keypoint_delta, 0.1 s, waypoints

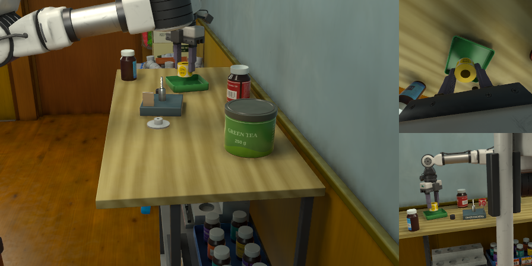R -40 331 1298, 0 100 0, 77 0 -64, 43. Base. Camera 394, 0 39 92, 100 -1 0

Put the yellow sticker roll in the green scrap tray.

R504516490504500496494500505 B500500500
